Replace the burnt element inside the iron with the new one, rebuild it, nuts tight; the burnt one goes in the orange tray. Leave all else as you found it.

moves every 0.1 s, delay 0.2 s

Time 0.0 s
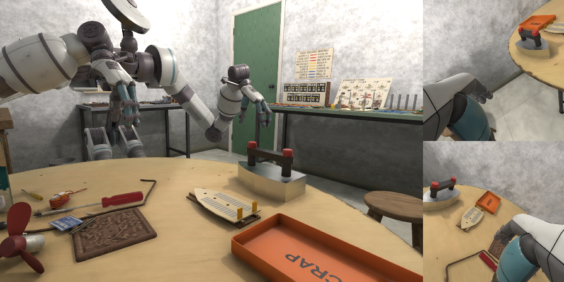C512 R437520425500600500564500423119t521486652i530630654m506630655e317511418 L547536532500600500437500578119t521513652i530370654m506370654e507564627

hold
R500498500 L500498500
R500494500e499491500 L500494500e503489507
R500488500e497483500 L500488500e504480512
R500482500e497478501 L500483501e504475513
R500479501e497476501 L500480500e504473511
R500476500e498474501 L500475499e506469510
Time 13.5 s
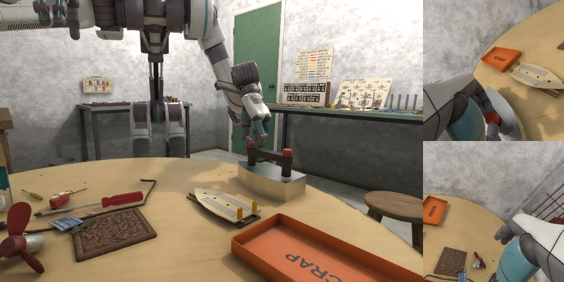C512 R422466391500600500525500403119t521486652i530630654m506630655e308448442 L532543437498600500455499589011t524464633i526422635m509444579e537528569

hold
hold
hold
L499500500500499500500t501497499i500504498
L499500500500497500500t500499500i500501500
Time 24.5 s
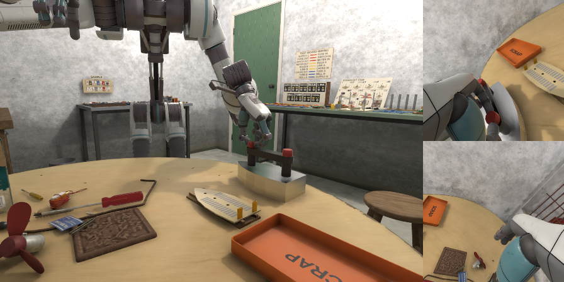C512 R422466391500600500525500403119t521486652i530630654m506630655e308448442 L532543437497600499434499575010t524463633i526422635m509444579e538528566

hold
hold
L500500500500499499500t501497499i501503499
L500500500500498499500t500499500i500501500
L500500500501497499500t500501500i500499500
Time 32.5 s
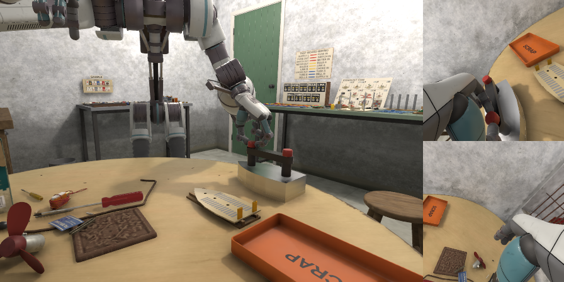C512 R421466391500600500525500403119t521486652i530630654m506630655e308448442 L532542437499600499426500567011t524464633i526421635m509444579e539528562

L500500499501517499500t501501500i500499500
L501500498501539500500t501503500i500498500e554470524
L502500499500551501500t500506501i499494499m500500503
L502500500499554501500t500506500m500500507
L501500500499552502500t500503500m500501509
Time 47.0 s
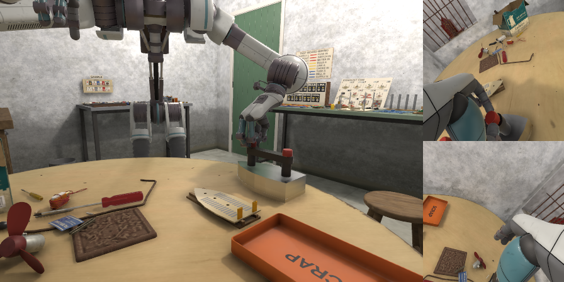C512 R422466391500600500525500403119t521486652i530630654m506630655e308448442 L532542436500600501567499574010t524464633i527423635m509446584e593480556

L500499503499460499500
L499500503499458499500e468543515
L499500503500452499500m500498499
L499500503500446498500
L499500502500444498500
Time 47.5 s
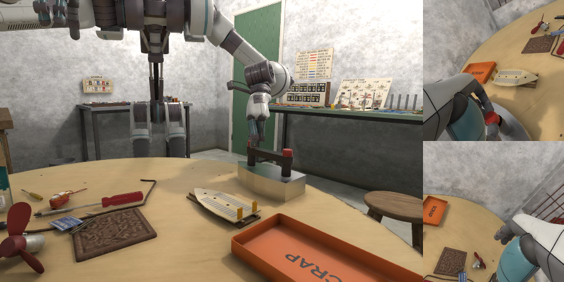C512 R422466391500600500525500403119t521486652i530630654m506630655e308448442 L532542437498600500497499600010t524464633i527422636m509446580e584491566

L498499502500447498500
L497499502501466498500
L498499501501487498500
hold
hold
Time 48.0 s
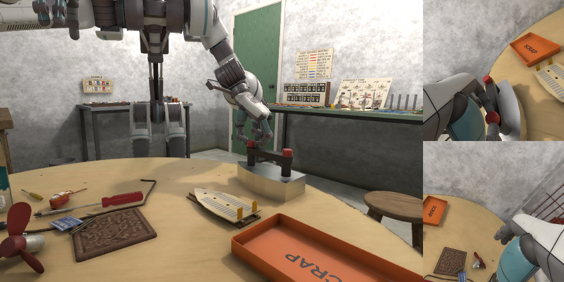C512 R421466391500600500525500403119t521486652i530630654m506630655e308448442 L532542437498600499425499567011t524464633i526422636m509444579e554520560

hold
hold
L499500500501499499500t500498499i500504498
L500500500501498499500t501500500i500501500
L500500501500497500500t500501500i500499500
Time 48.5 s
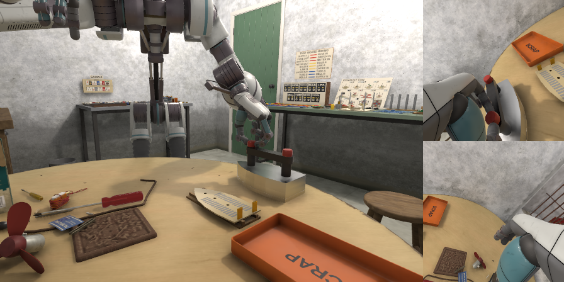C512 R422466391500600500525500403119t521486652i530630654m506630655e308448442 L532542437500600500425500566011t525464633i527423636m509444579e553521559

L500500501500501500500t500501500
L500500499500522500500t500501500i500499500e529479514
L501500498500544500500t500502500i500499500
L502499499500554501500t500506501i500495499m500500501
L501499499500556502500t500506501i499492499m500501506
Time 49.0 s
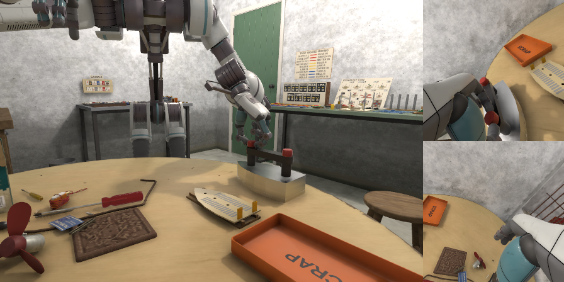C512 R421466391500600500525500403119t521486652i530630654m506630655e308448442 L532542437501600501440500580013t525466633i526421636m509444579e557518560

L500499498499552502500t500503500m500502509
L500499498499545503500t499499499i499498500m500502509
L500499498500541503500i500501500m499500507
L500499498500540502500m499500505
L500499499500539502500t500499500
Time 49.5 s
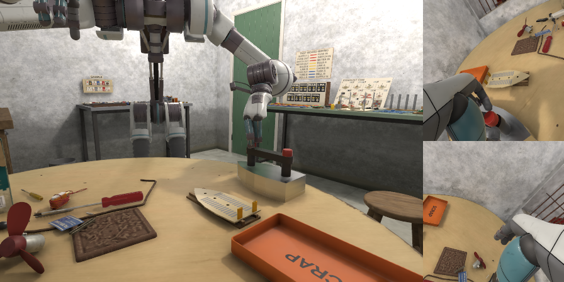C512 R422466391500600500525500403119t521486652i530630654m506630655e308448442 L532542436502600500529499596020t524470633i525413635m509446588e587488565

L500499499500538502500m500500502
L500499498500540502500
L499500498501542501500
L498500498501543501500t500499500i500502500
L497500499501549501500t500496500i500505500
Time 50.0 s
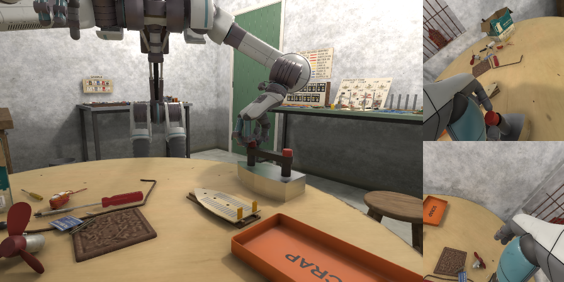C512 R422466391499600500525500403119t521486652i530630654m506630655e308448442 L531542436501600499586500551018t524469633i525414635m508446593e594477553

L497499500501552500500t500492500i501508500
L498498499502536500500t500490500i501507500
L499499499502515500500t500494500i501505500
L499500500501505500500t500503499i500501499
L499500500501498500500t500502498i500503498m500500498
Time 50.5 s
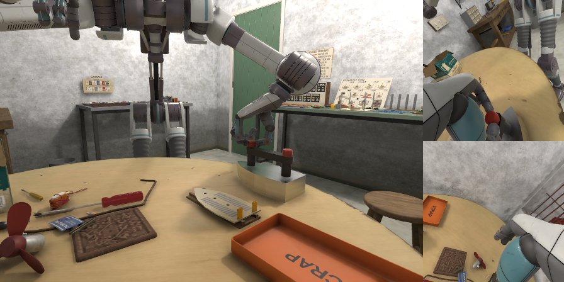C512 R422466391500600500525500403119t521486652i530630654m506630655e308448442 L531542436500600499598500479010t524463634i526421636m508446593e589482532

L500500500501477499500t500499497i501505497m500501496
L502500500500455499500t500495498i501505498
L503499501499449500500t501494498i501506498m500500496
L502498502499453501500m500500496
L502499502498456500500m500500496
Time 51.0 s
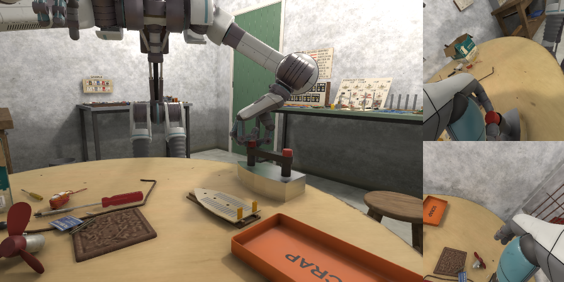C512 R422466391500600500525500403119t521486652i530630654m506630655e308448442 L531542436501600501598499520010t524465633i527422634m508447589e591481540

L501499501498459500500m500500496
L501500501498462500500t500496499m501500496
L501499502499463500500
L500500502499463500500m500500496
L500500502499462500500e480529519
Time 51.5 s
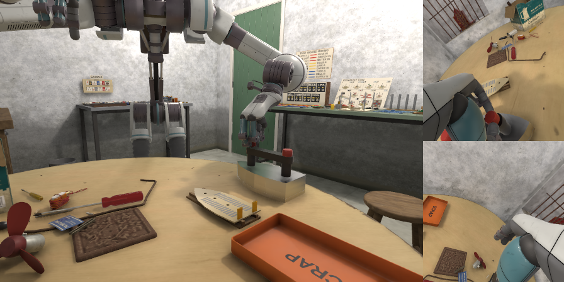C512 R422466391500600500525500403119t521486652i530630654m506630655e308448442 L532542436501600501555499583009t525464633i526423635m509446583e595477558

L500500502499461499500
L499500503499454499500m500498499
L499500503499447499500
L499500502500443498500
L499500502501443498500e433562472
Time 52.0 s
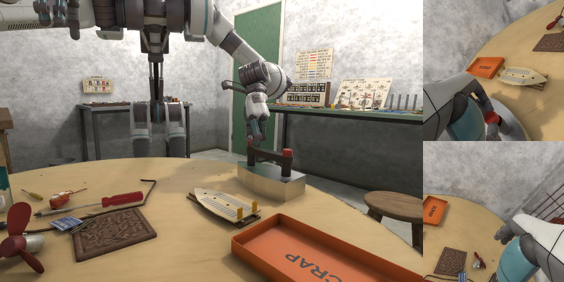C512 R422466391500600500525500403119t521486652i530630654m506630655e308448442 L532542437499600500481499598010t524464633i526422635m509445579e583494566

L498499502501453498500
L498498501501465497500
L498497501501479497500
L499496501
hold
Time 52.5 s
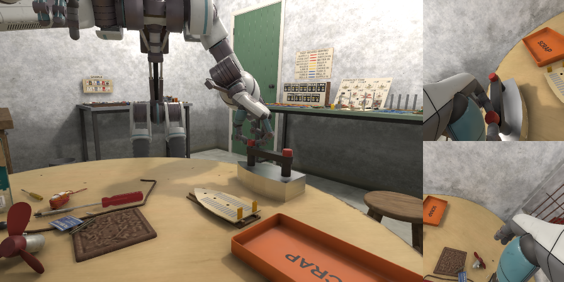C512 R421466391500600500525500403119t521486652i530630654m506630655e308448442 L531542438499600499414499551010t524464633i526423635m509444579e552521556

hold
hold
L499490501500502500500
L497482503500505500500
L493486509500516500500e521487512
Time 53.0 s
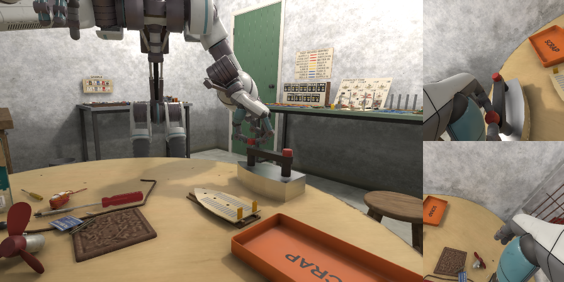C512 R422466391500600500525500403119t521486652i530630654m506630655e308448442 L531540438500600500413500549010t524464633i526423635m509444579e550523553

L489495515501527500500e532478528
L487499519500532501500e537472536
L486499519500534501500e539466537
L485501520500535501500e540461534
L485500519500535502500e541455530
